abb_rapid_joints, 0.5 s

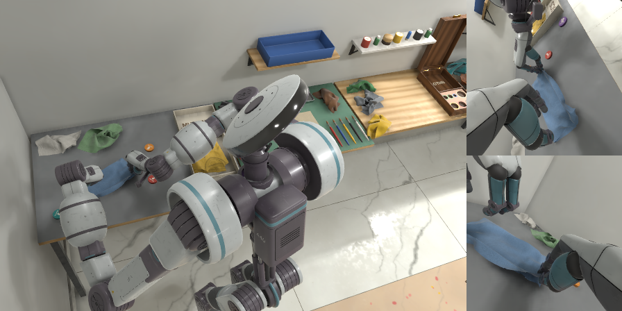R joints 83 17 -109 102 7 -75 103, 639 134 37, 26 4 -96, 96 12 26, 0, tips 21 53 152, 30 65 156, 6 55 151. L joints 24 32 0 111 48 -83 -75, 632 355 107, 40 30 -87, -23 95 23, 42, tips 21 -27 154, 30 -89 155, 6 -89 155. Torso joints 523. Base. Camera -381 511 1531, 45 -42 -78, -58 -81 10
T_ROB_R: MoveAbsJ [83.0,17.5,-108.6,101.8,6.6,-75.3,102.8], vmax, fine, tool0;
T_ROB_R: g_MoveTo 0.0;
T_ROB_R: Set_thumb [20.9,53.0,152.4];
T_ROB_R: Set_index [30.5,64.7,155.6];
T_ROB_R: Set_middle [5.7,54.6,151.5];
T_ROB_L: MoveAbsJ [24.1,31.7,0.2,110.6,48.4,-83.4,-74.5], vmax, fine, tool0;
T_ROB_L: g_MoveTo 42.0;
T_ROB_L: Set_thumb [21.2,-26.6,153.5];
T_ROB_L: Set_index [30.0,-89.0,154.5];
T_ROB_L: Set_middle [6.0,-89.0,154.6];
Set_torso [523.4];
Set_base [0.0,0.0,0.0];

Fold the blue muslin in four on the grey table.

T_ROB_R: MoveAbsJ [82.8,17.4,-108.7,101.6,6.5,-75.2,102.8], vmax, fine, tool0;
T_ROB_R: Set_thumb [25.1,80.6,139.8];
T_ROB_R: Set_index [28.6,40.4,145.1];
T_ROB_R: Set_middle [6.8,50.6,149.0];
T_ROB_L: MoveAbsJ [21.8,25.9,4.5,112.6,40.6,-83.0,-58.5], vmax, fine, tool0;
T_ROB_L: g_MoveTo 42.1;
T_ROB_L: Set_thumb [21.4,-26.5,153.5];
T_ROB_L: Set_index [30.0,-89.5,154.5];
T_ROB_L: Set_middle [6.1,-89.1,154.6];
Set_base [-0.1,0.1,0.0];
